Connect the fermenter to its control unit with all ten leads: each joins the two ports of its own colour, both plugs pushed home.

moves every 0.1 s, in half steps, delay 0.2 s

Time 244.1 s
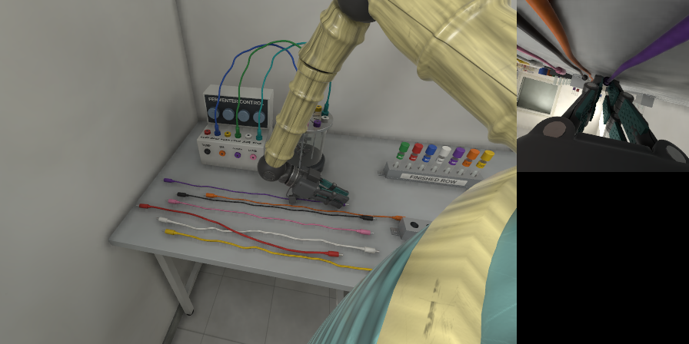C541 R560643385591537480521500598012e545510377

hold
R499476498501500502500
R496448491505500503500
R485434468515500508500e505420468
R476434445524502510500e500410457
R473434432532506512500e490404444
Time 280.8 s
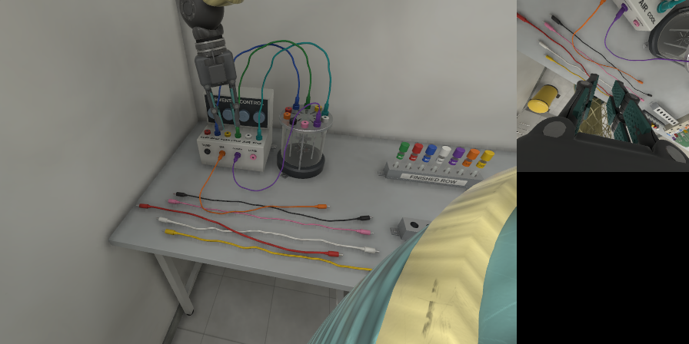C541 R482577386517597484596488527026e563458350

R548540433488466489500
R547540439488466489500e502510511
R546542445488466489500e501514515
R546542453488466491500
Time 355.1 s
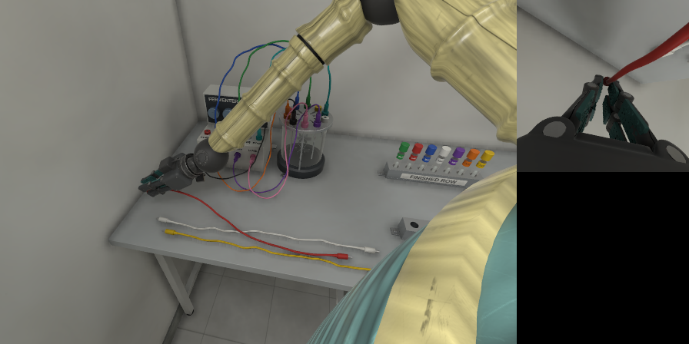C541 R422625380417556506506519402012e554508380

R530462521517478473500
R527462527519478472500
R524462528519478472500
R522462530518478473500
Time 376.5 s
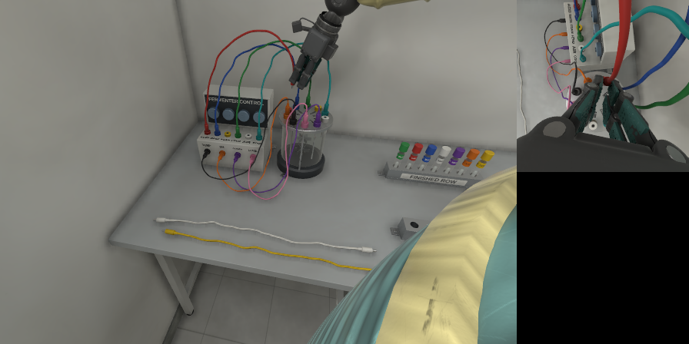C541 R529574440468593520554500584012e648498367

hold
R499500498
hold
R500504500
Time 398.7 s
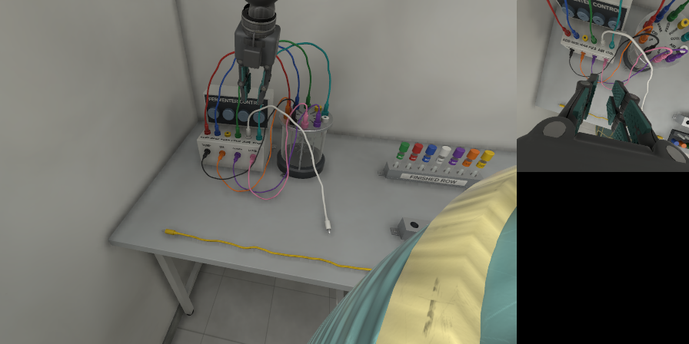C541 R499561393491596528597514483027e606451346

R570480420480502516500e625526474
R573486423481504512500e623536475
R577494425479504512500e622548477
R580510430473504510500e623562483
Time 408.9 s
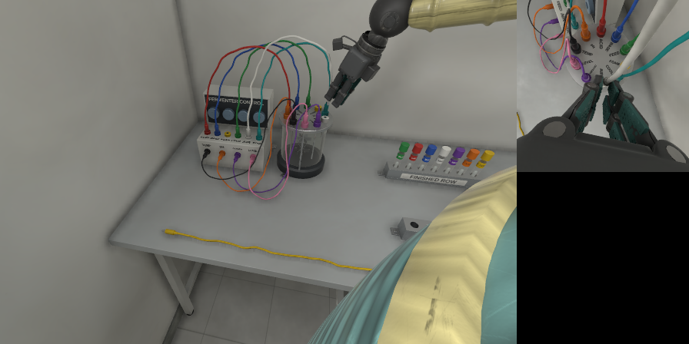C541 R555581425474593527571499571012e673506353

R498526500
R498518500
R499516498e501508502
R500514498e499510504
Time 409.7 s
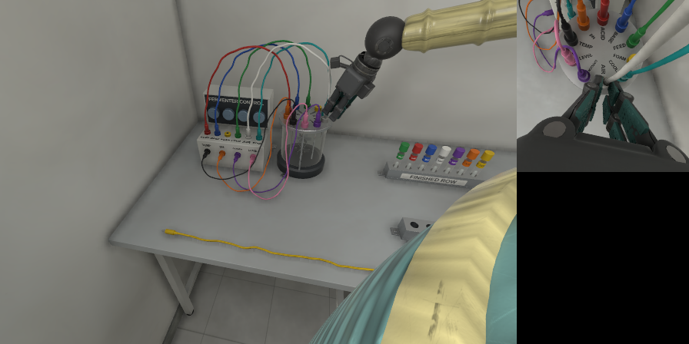C541 R555591425472592527571500571012e673509355

R502520499497500495500
R503532497493500494500
R505540497491500494500
R507548497490500491500
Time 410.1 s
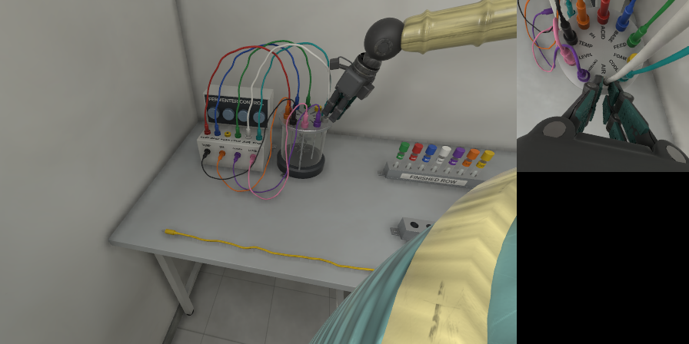C541 R555592425473592527571500571012e673509355

R507544497
hold
hold
R503528497493500494500
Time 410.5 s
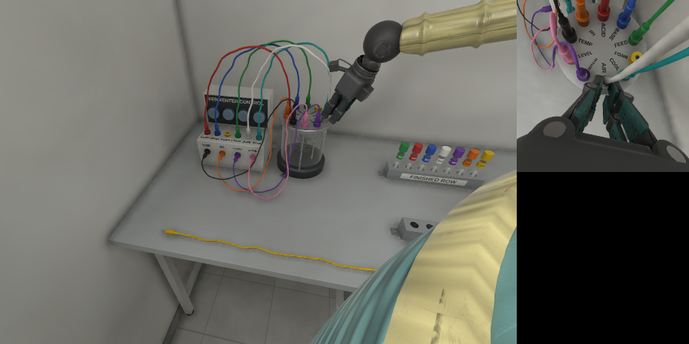C541 R555593425473593527571500571012e672509355

R500518498495500497500
R500508498497500497500
R499500498498500500500e500504502
R498498500500500500500
hold
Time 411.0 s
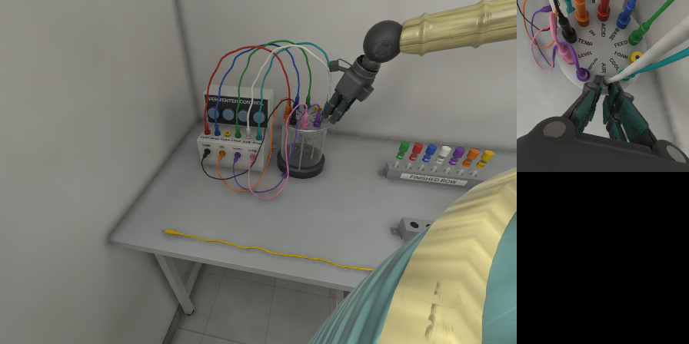C541 R555593425473593527571500571012e672509355

hold
R499498498500500500514
hold
hold
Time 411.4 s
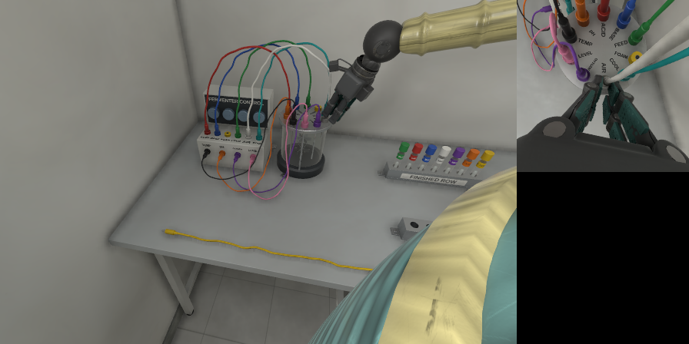C541 R555593425473593526571500571012e673510355

hold
hold
hold
R511482488
R522460476
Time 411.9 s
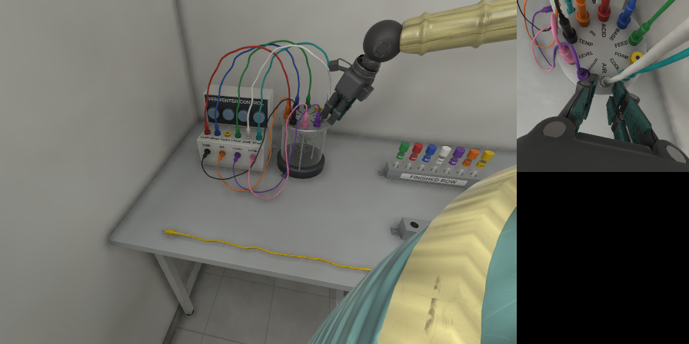C541 R555593425473593526571500571027e673509355

R527436471
R525418473e533492463
R519408470496502499500e529488464
R515404462492506498500e522480468
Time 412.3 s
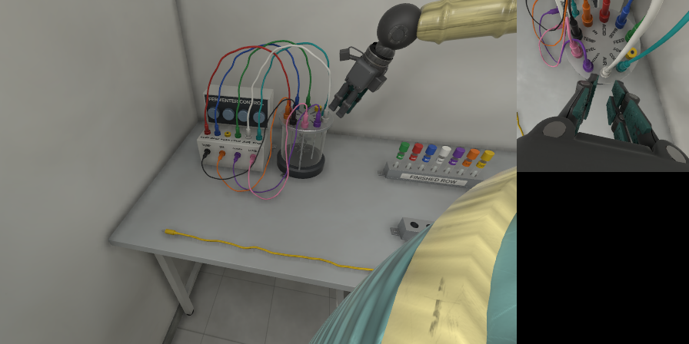C541 R560582420473592527571500571027e678508350

R501408451486514499500
R485420441480522499500
R473438438474524498500
R466452441471526500500
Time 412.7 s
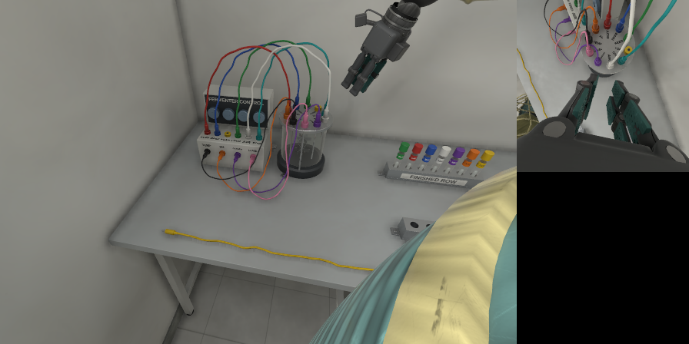C541 R562563411475594522576505565027e682504343

R464464444473526502500e471468510
R461474446473526502500e473474510
R458486451472528504500e473478512
R453498454474528506500e475482513
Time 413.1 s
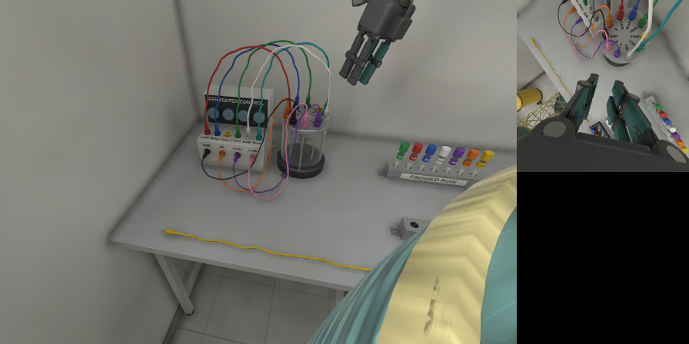C541 R555553398477597508587517547027e678495343

R450510460475528509500e478488515
R449518462475528509500e478494517
R451524464477530509500e479498518
R448530466477530509500
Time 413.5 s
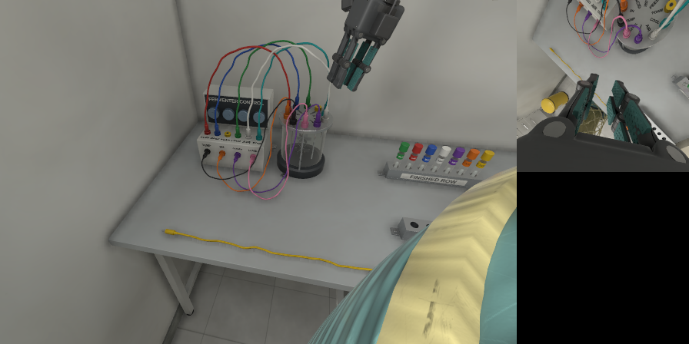C541 R545553389473596495593527523027e672491345

R446532467477528511500
R446534467477528511500
R448538469479530510500e481508520
R447542471479530510500
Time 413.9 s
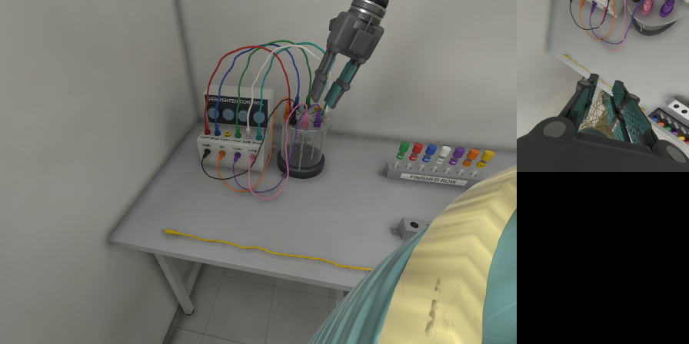C541 R534559381464592486593536497027e667490349

R447544473479530512500
R445544473479530512500
R445546473479530512500
R445548473479530512500e471512528
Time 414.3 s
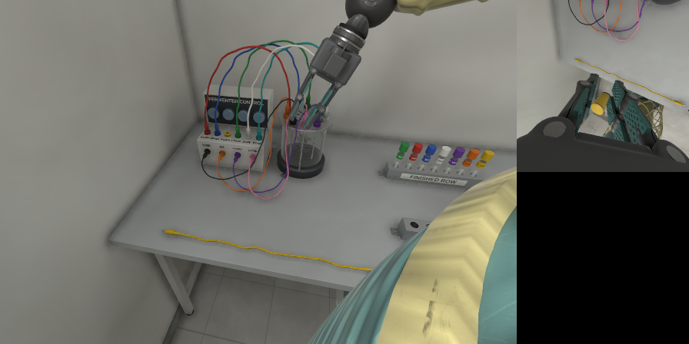C541 R523569375454587481587539471027e662491354

R445550473481530512500e467514529
R446552477481530510500
R446552477481530510500
R444554475481530510500
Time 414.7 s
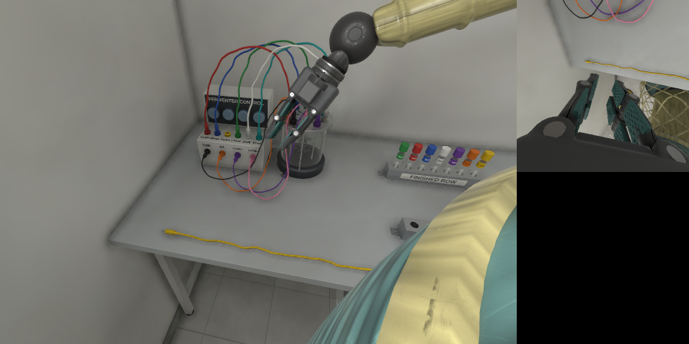C541 R510579369443580480575539446027e655492360

R442554474483532510500
R442554476484534507500
R444554477487534505500
R446554477487534503500
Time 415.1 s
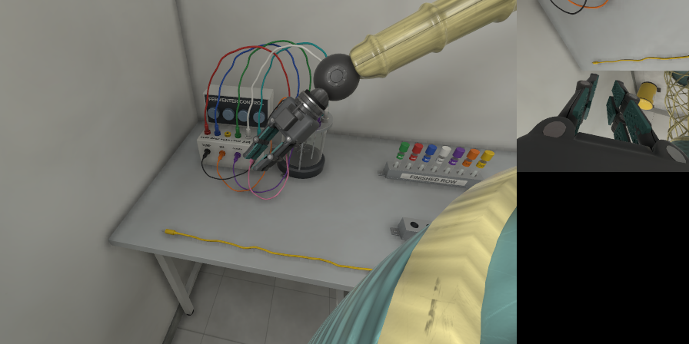C541 R498591364434573484557535425027e642489365

R448554478487534503500
R447552480487534501500
R447554480488534499500
R445556479488534499500
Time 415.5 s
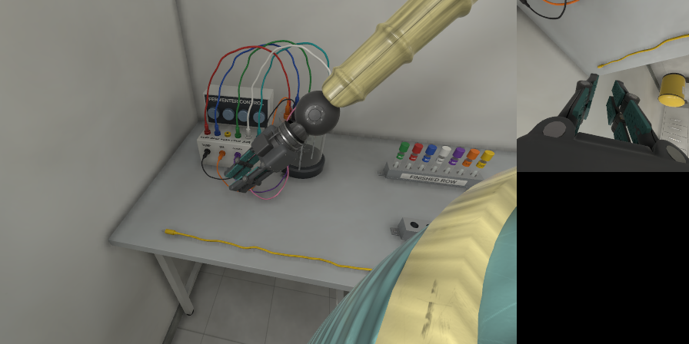C541 R486603359430571494535527410027e613476367

R445558479486534499500
R448558478484534496500
R448556478484534496500
R446554477485532494500
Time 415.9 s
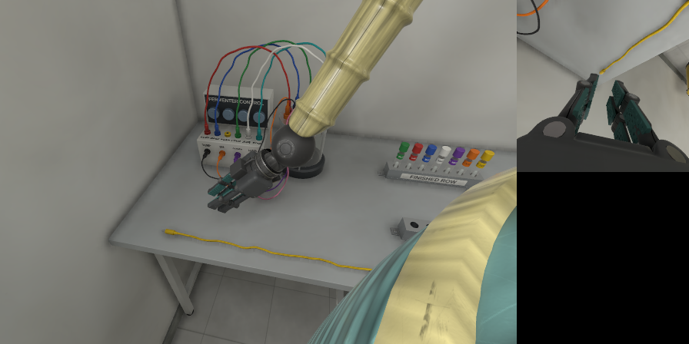C541 R474615355430571504511516402027e579471365

R446554477483530494500e386522480
R450550478483530494500e396524478
R469534485489520495500e436516485
R489512493
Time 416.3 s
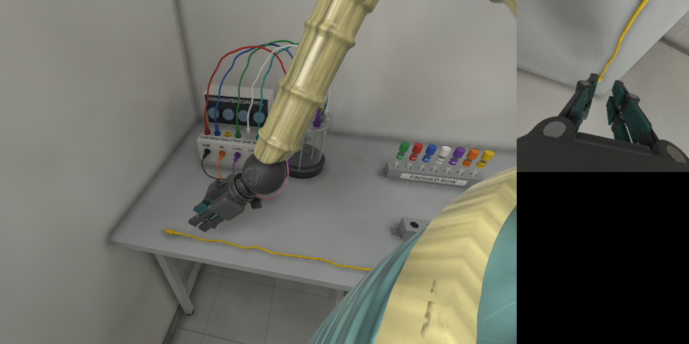C541 R463627350435575511487503401027e553476362

hold
R502498500500500500500
R498500501500500500504
R480506506501500513500
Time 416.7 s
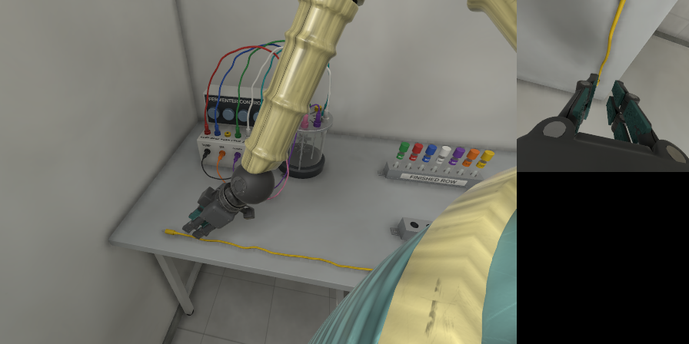C541 R460630349437577512481500402027e544478360

R460514513504498526500
R448520519506498534500
R443520518507498539500e538618576
R443520516507498539500e534626567
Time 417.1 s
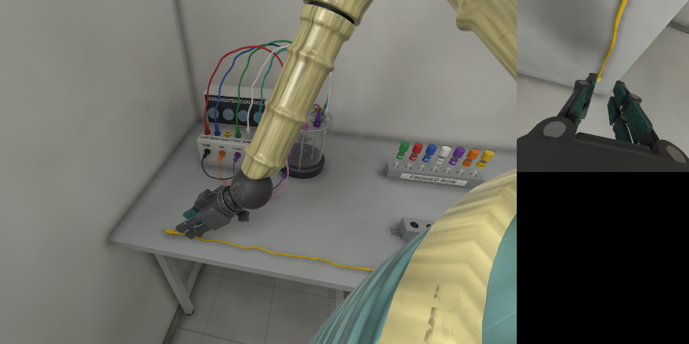C541 R454632351428568513482500402031e547486366

R443520516507498539500e532630559
R454526514505498532500e528622548
R469536509503498523500e517604533
R483534504503500515500e504574517
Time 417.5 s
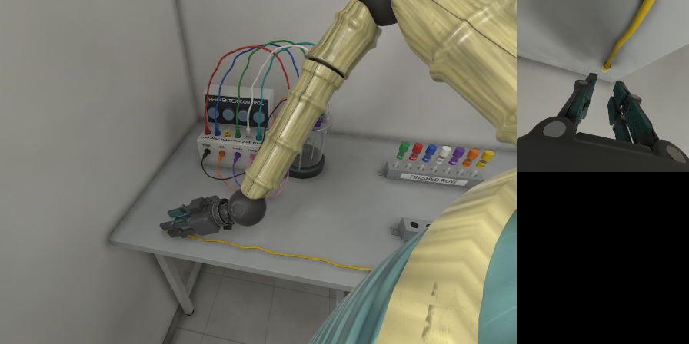C541 R442637355412545515483500401031e554512380

R494528501
R498516500
hold
hold
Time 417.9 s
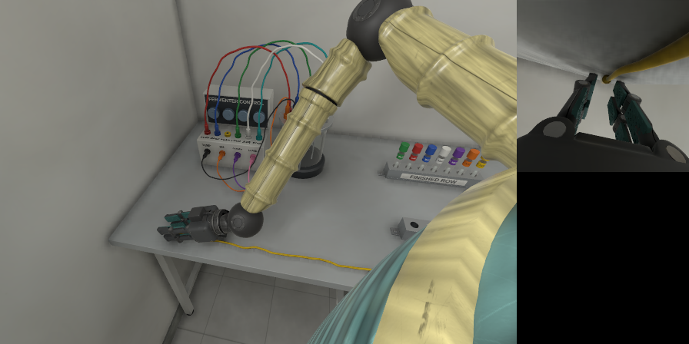C541 R438644356409538516483500401031e555528385

R500500498500498500470
hold
R500500500
hold
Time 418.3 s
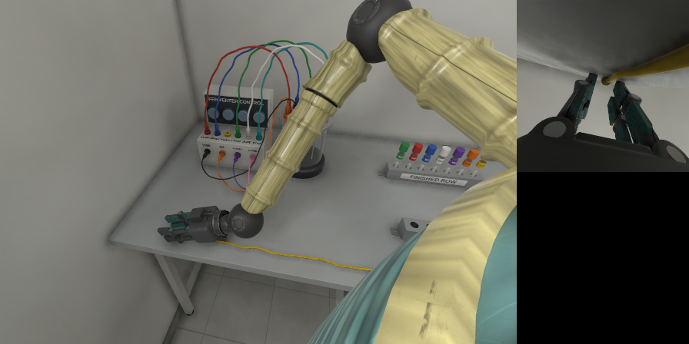C541 R439644356408537515484500401031e556529385

hold
hold
hold
hold
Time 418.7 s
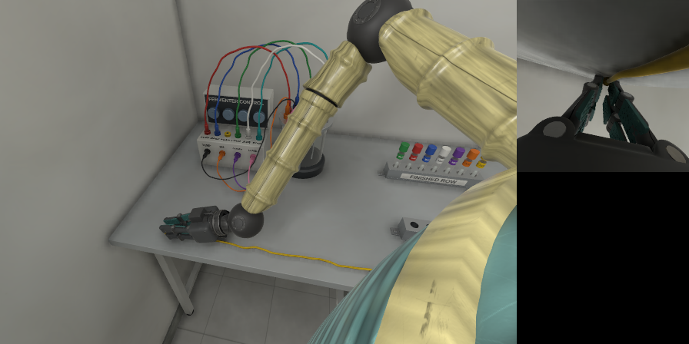C541 R439644356408537515484500401013e556529385

hold
hold
R500476500
R500448502503498497500
R503434507507492487500e499402477
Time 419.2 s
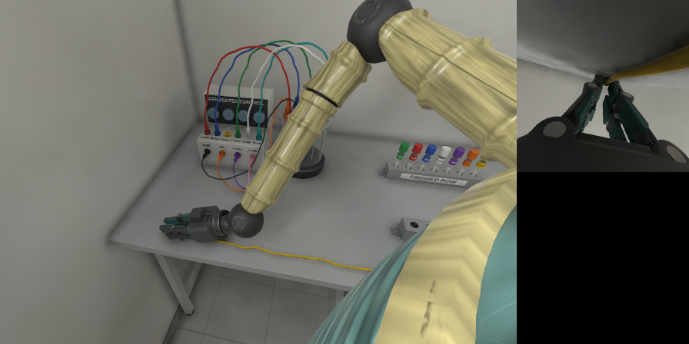C541 R439644356408537515484500401012e556529385

R506432512513484480500e492380463
R505434513516480477500e492376455
R505438515516480475500e497382452
R507436516516480475500e500390449
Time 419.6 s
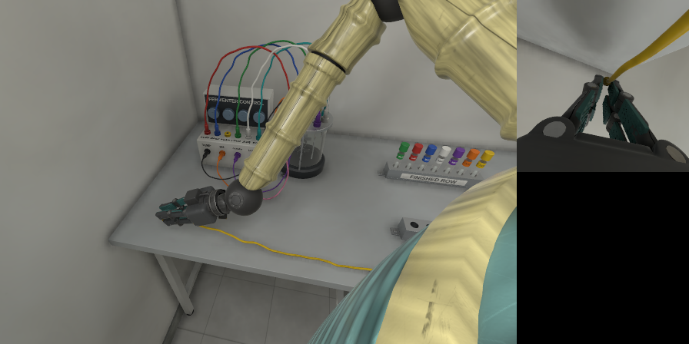C541 R439629358412545510493508401012e556510381

R507436516518478475500e504398448
R508440518518478475500e507410450
R509444523516480475500
R510446527516480475500
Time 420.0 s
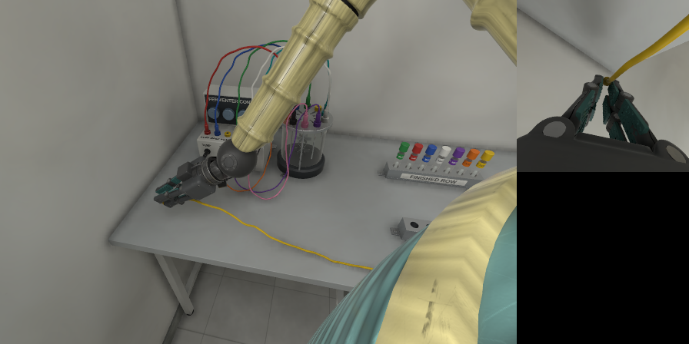C541 R441615361420560504511521403012e556486370

R511450531516478475500
R515452534516478475500
R516452539518480475500
R516454539518480475500
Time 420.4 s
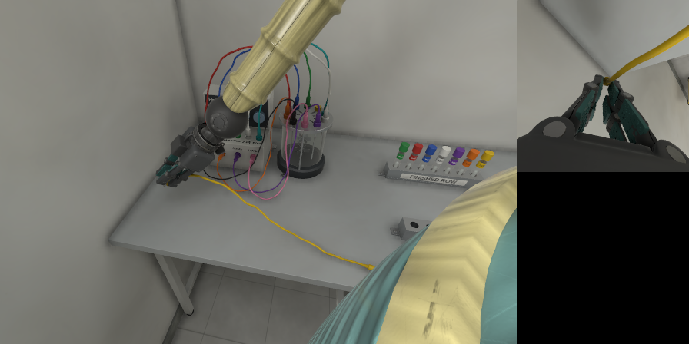C541 R444604367433574500531529409012e561472362

R513456540518480475500
R517460543518480475500
R518460545516480475500e517492496
R518460545516478475500e513496499
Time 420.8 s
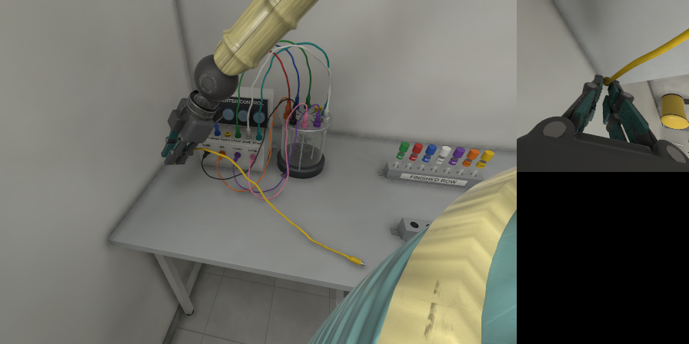C541 R448594376447585502550533420012e566466359

R520464548518478475500e504492493
R519464550518480475500e496488489
R519464550518480475500e491488488
R521464552518480475500e487488487
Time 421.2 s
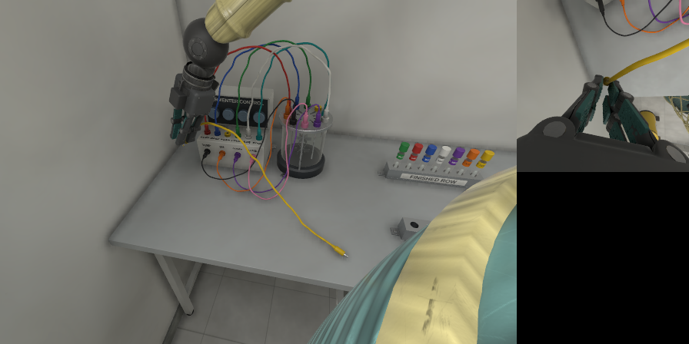C541 R452585387463593506568531434012e569465358

R521466552518480473500e485490486
R521466552518480473500
R521466552518480475500
R520468554518478475500
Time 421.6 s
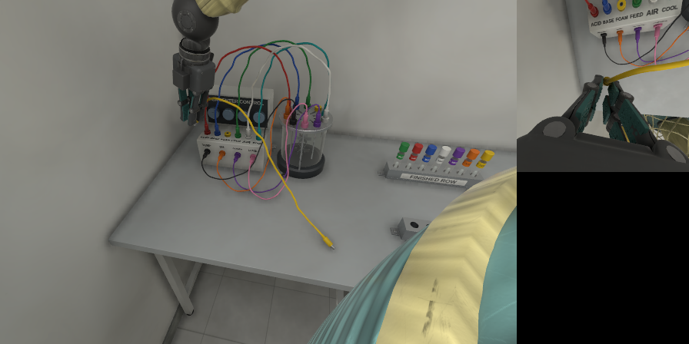C541 R457577398480597514583524450012e568463356

R520474556518478475500
R521482558518480475500e475498492
R522494563518480475500e474504496
R524516567518480477500e469514503
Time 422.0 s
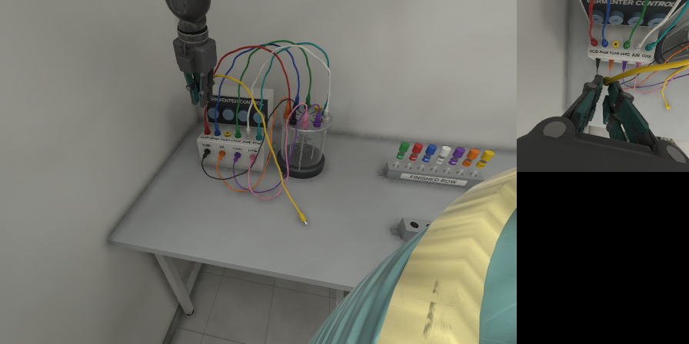C541 R462570410495597524593513467012e563461353

R521542569517484481500e466526513
R515566559511490488500e468536521
R510580547506494493500e471544526
R508588537e475548529
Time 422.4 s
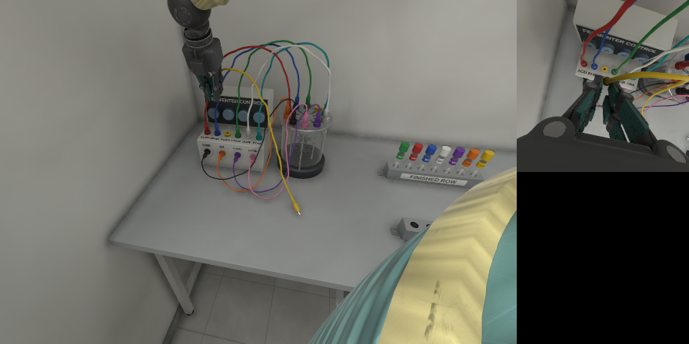C541 R467575425506593535598501480012e558464354

R507588532e479548530
R504578528e482544527
R503562521e487536522
R502534511
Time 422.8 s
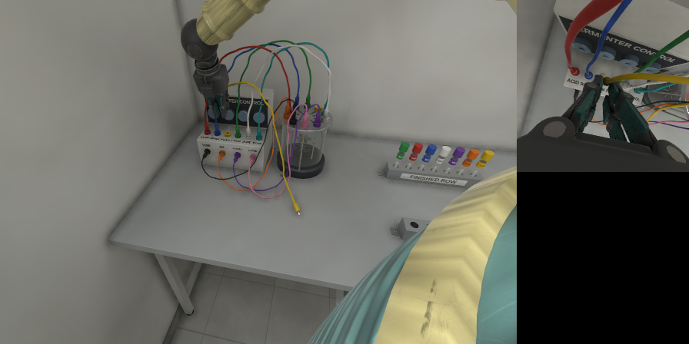C541 R469594434507593537598499481012e552475361

R501510502
hold
hold
hold
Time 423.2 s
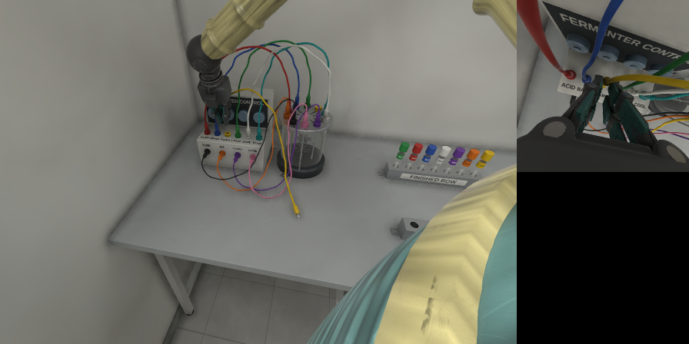C541 R469600436507593537598500482012e550480364

hold
R500520498
R501540496500502500500
R499542498
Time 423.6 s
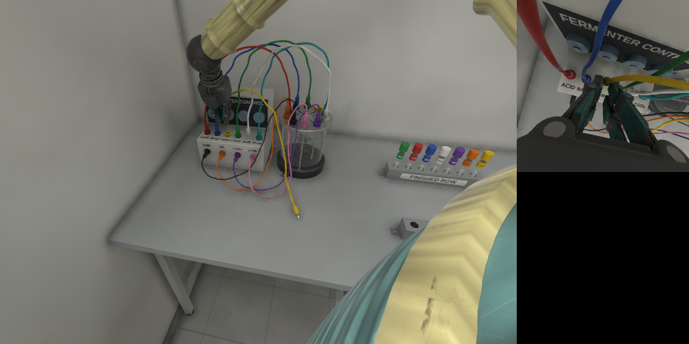C541 R469601436507593537598500482012e550480364

R498532500
R500524498
R500520498e501512506
R500516500
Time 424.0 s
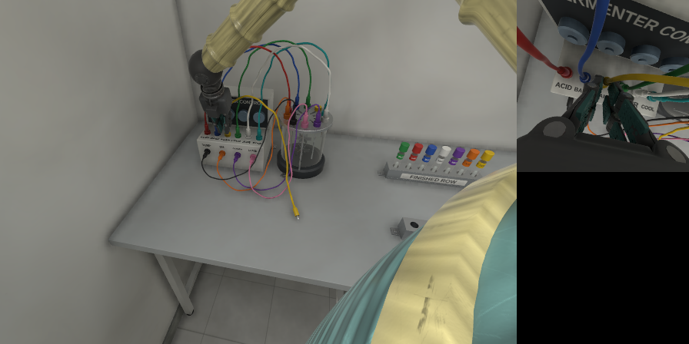C541 R469609436508593537598500481012e547483365

R500514500
R500508500
hold
hold
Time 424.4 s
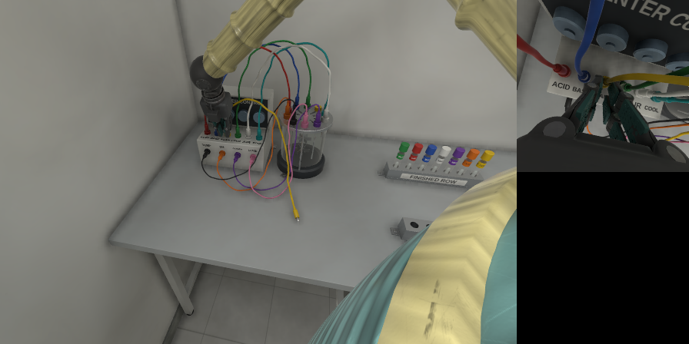C541 R469612435507593537598500481012e546485365

R502516500496500501500
R502526499
R502532499494500499500
R502538499492500498500
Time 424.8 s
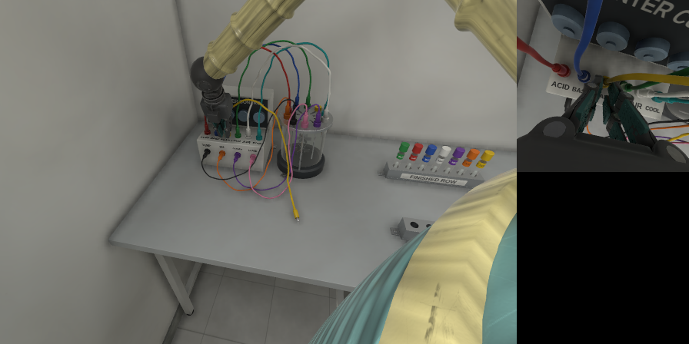C541 R470613435507593537598500481012e546486366

R502536499
hold
hold
R500514498496500501500
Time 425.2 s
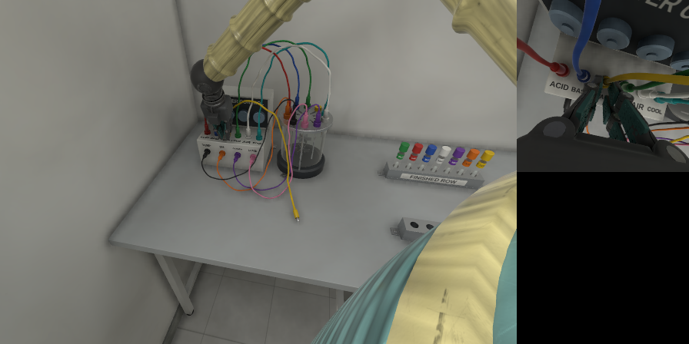C541 R469614435507593537598500481012e545487366

R500500500498500500500
R500496500
R500496500500500500500
Re505500503
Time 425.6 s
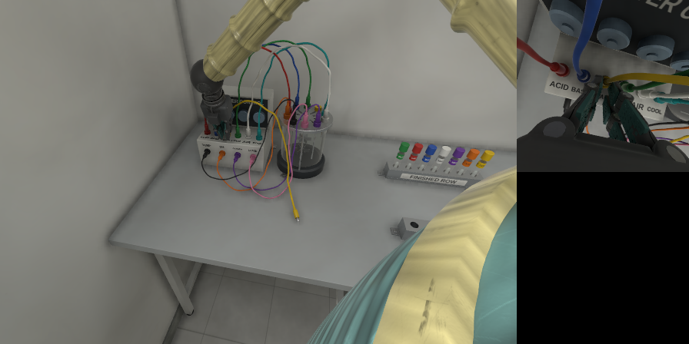C541 R469614435508593536598500481012e545486365

hold
hold
R500496500502500500514
hold
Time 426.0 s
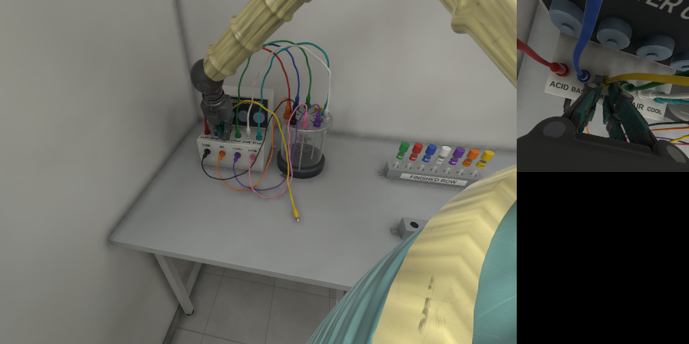C541 R469614436507593536598500481012e546486366

hold
hold
R499498496
R496482483
